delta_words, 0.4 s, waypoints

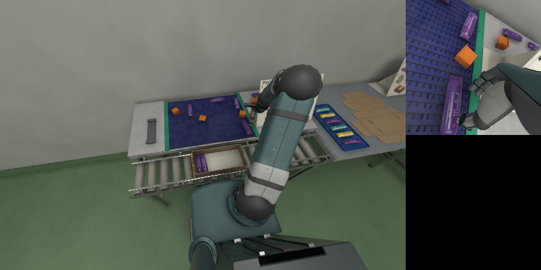R 317 693 577, -11 94 -32, 31 34 89, 51, tips 15 14 125, 21 80 125, 4 79 126. Base. Head -7 56. Camera 1610, 0 83 56, 100 0 0

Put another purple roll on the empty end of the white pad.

R left 26 down 27 near 2 open 1t499500500i500500500m500501500 B500500500
